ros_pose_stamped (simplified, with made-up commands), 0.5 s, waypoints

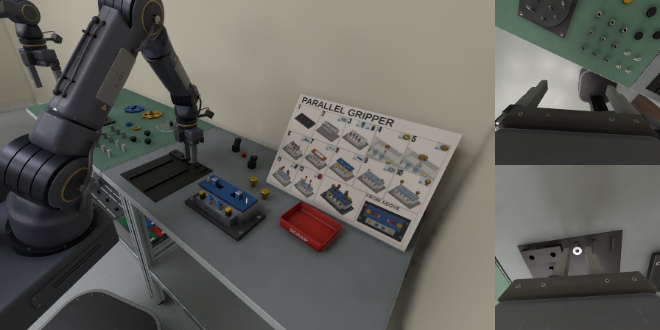R 490 -219 30, 0 0 -100, -41 -91 0, 29. L 434 297 230, 0 0 -100, 0 -100 0, 110. Base. Camera -172 -666 494, 80 28 -53, 35 -94 4
right_pose: {position: {x: 0.4905, y: -0.2193, z: 0.0304}, orientation: {x: -0.978, y: 0.207, z: 0.002, w: 0.000}}
right_gripper: {position: 0.0285}
left_pose: {position: {x: 0.4344, y: 0.2969, z: 0.2299}, orientation: {x: 1.000, y: 0.000, z: -0.001, w: 0.000}}
left_gripper: {position: 0.1100}
base: {forward: 0.0000, left: 0.0000, turn_left: 0.000}

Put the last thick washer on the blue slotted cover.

right_pose: {position: {x: 0.4904, y: -0.2193, z: 0.0237}, orientation: {x: -0.978, y: 0.207, z: 0.001, w: 0.000}}
right_gripper: {position: 0.0000}
left_pose: {position: {x: 0.4343, y: 0.2969, z: 0.2299}, orientation: {x: 1.000, y: 0.000, z: -0.001, w: 0.000}}
base: {forward: 0.0002, left: 0.0001, turn_left: 0.000}
